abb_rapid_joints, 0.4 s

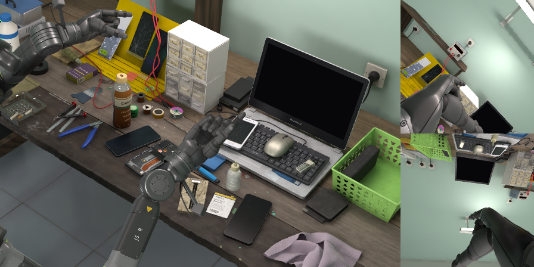R joints 59 18 -41 104 -9 -23 -94, 642 -28 368, 65 2 76, 41 83 -37, 72, tips 15 -12 123, 16 106 124, 6 43 74, -10 40 66, -21 39 60. L joints 2 52 44 143 24 -74 124, 434 463 327, 98 -18 -8, -18 -98 1, 72, tips 15 12 123, 16 -105 124, 6 -43 74, -10 -40 66, -21 -39 60. Torso joints 180. Camera 329 -1141 1264, 16 76 -63, 99 -15 7
T_ROB_R: MoveAbsJ [59.2,18.3,-40.7,104.0,-9.2,-23.2,-93.6], vmax, fine, tool0;
T_ROB_R: g_MoveTo 71.7;
T_ROB_R: Set_thumb [15.1,-12.3,123.0];
T_ROB_R: Set_index [15.6,105.5,123.8];
T_ROB_R: Set_middle [5.9,43.4,74.0];
T_ROB_R: Set_ring [-10.1,39.8,66.3];
T_ROB_R: Set_little [-21.4,38.8,59.6];
T_ROB_L: MoveAbsJ [1.8,51.6,43.8,142.9,23.6,-74.3,123.7], vmax, fine, tool0;
T_ROB_L: g_MoveTo 71.7;
T_ROB_L: Set_thumb [15.1,12.3,123.0];
T_ROB_L: Set_index [15.6,-105.5,123.8];
T_ROB_L: Set_middle [5.9,-43.3,74.0];
T_ROB_L: Set_ring [-10.2,-40.2,66.4];
T_ROB_L: Set_little [-21.4,-39.2,59.5];
Set_torso [179.7];

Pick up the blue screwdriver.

T_ROB_R: MoveAbsJ [69.4,12.8,-50.6,96.3,18.4,-33.0,-60.3], vmax, fine, tool0;
T_ROB_R: g_MoveTo 71.6;
T_ROB_R: Set_thumb [14.9,-12.0,123.1];
T_ROB_R: Set_index [15.7,105.6,124.2];
T_ROB_R: Set_ring [-10.2,40.0,66.2];
T_ROB_R: Set_little [-21.2,38.8,59.5];
T_ROB_L: MoveAbsJ [1.8,51.6,43.8,143.0,23.6,-74.3,123.8], vmax, fine, tool0;
T_ROB_L: g_MoveTo 71.5;
T_ROB_L: Set_thumb [15.0,11.9,123.1];
T_ROB_L: Set_index [15.7,-105.6,124.2];
T_ROB_L: Set_middle [5.9,-43.3,73.9];
T_ROB_L: Set_ring [-10.2,-40.2,66.2];
T_ROB_L: Set_little [-21.2,-39.3,59.5];
